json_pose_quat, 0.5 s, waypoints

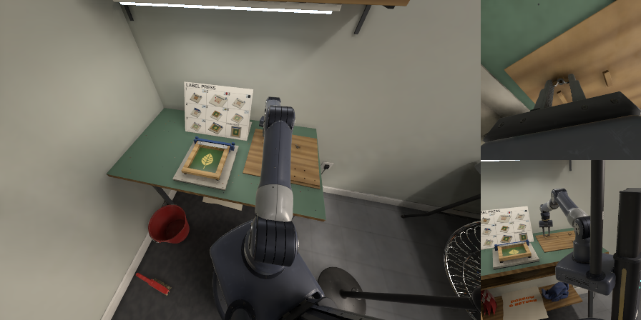R 609 -361 27, 0 1 -100, -78 -63 -1, 32. Base. Camera 10 119 729, 56 -27 -79, -44 -90 0
{"arm": {"position": [0.609, -0.361, 0.027], "rotation": [0.003, -0.902, 0.432, -0.001], "gripper": 0.032}, "base": [0.000, 0.000, 0.000]}

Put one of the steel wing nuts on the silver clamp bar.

{"arm": {"position": [0.610, -0.361, 0.039], "rotation": [0.003, -0.901, 0.434, 0.000], "gripper": 0.000}}
